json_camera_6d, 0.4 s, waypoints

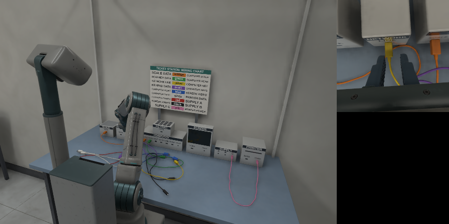R -254 151 1402, 13 67 73, 95 13 -28, 24. Base. Camera 701, 3 -94 -33
{"arm": {"position": [-0.254, 0.151, 1.402], "rotation": [0.280, -0.732, 0.621, 0.952, 0.126, -0.280], "gripper": 0.024}, "base": [0.000, 0.000, 0.000]}

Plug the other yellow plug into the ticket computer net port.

{"arm": {"position": [-0.179, 0.086, 1.288], "rotation": [0.093, -0.747, 0.658, 0.996, 0.059, -0.073], "gripper": 0.029}, "base": [0.000, 0.000, 0.000]}
